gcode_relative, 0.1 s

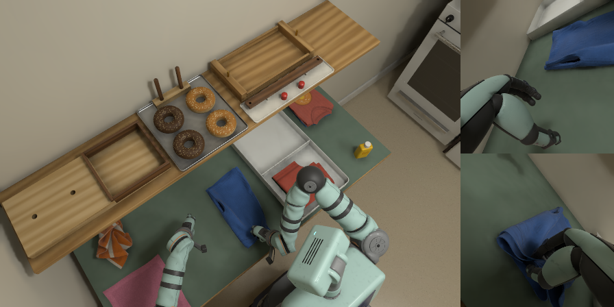R 393 11 15, 7 1 -100, 99 14 7, 3, tips 14 35 102, 18 49 104, 3 51 104. L 559 217 116, 1 0 -100, -77 64 0, 55, tips 13 -5 105, 18 -73 105, 3 -73 105. Base. Camera 187 306 1473, 36 -27 -89, -62 -79 -1

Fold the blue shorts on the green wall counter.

T1 G91 G1 X1.5 Y-0.2 Z8.9 A0.0 B0.0 C0.0 S0.0
T2 G91 G1 X0.0 Y0.0 Z0.0 A0.0 B0.0 C0.0 S55.4
